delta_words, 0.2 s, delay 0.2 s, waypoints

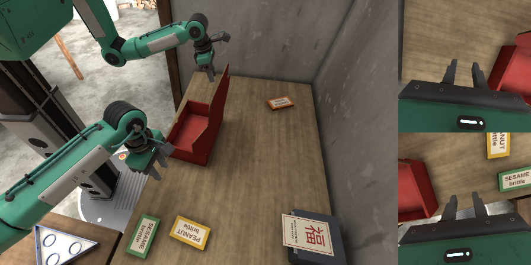R -130 516 277, 19 98 -7, -33 0 -94, 32. L 41 509 715, 28 96 -5, -19 0 -98, 32. Base. Camera 633, -3 78 63, 100 3 0

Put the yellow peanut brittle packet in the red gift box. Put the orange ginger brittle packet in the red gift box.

R right 50 down 27 near 98 tipaway 1 ccw 1 tipleft 3 open 41 L right 111 down 5 away 27 ccw 15 tipright 2 B500500500
